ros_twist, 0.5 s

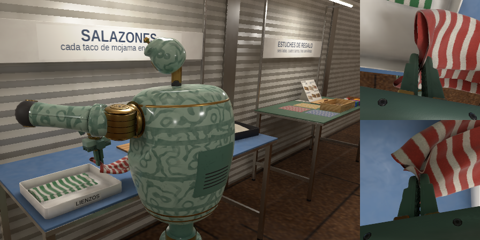R 386 -57 138, -1 10 -99, -1 99 10, 4. L 383 142 138, 1 -10 -99, 2 -99 10, 7. Base. Camera -761 737 643, 71 -67 -24, -68 -73 2

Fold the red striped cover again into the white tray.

right_twist: {linear: {x: 0.000, y: 0.000, z: 0.000}, angular: {x: 0.00, y: 0.00, z: 0.00}}
right_gripper: {position: 0.001}
left_twist: {linear: {x: 0.000, y: 0.000, z: 0.000}, angular: {x: 0.00, y: 0.00, z: 0.00}}
left_gripper: {position: 0.004}
cmd_vel: {linear: {x: 0.002, y: 0.214}, angular: {z: -0.002}}
